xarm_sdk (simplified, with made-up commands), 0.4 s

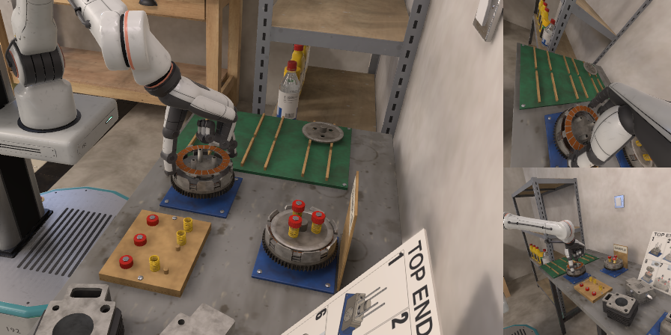R 601 -305 889, 2 -3 -100, 74 68 0, 81, tips 21 -2 177, 21 136 179, 9 64 89, -14 61 79, -31 59 72. Camera 804 -1033 1374, -12 82 -56, 98 17 5
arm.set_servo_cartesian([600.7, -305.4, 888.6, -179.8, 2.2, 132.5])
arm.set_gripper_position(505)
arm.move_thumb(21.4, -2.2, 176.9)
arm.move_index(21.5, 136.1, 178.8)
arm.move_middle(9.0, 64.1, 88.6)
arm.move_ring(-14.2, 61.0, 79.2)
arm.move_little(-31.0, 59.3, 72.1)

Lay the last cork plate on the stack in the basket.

arm.set_servo_cartesian([600.3, -304.8, 877.1, -179.9, 2.8, 132.2])
arm.set_gripper_position(413)
arm.move_thumb(21.4, 9.8, 178.1)
arm.move_index(22.1, 124.3, 180.5)
arm.move_middle(9.0, 63.3, 89.1)
arm.move_ring(-14.4, 61.4, 78.6)
arm.move_little(-30.4, 59.2, 72.3)
